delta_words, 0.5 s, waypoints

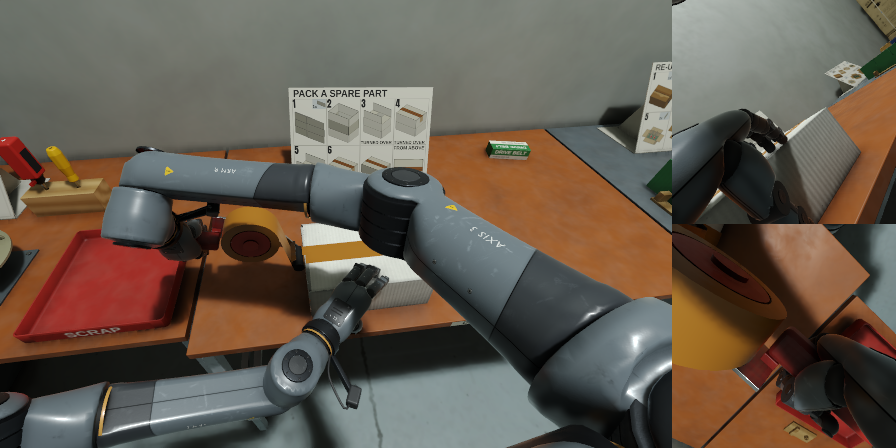R -284 450 441, -16 30 94, -5 95 -31, 0, tips 31 73 97, 26 73 115, 6 31 74, -11 23 72. L 66 543 315, 37 75 54, -41 66 -63, 89, tips 17 6 124, 28 -99 125, 6 -100 124, -17 -100 121. Base. Head -14 46. Camera 1444, 0 72 70, 100 0 0

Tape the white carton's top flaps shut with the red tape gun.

R right 8 down 11 away 5 tipright 2t502518478i499490497m500502497r500500499 L down 14 tipnear 2 tipleft 1 close 15t500500500i499511502m500515501r500501500 B500500500
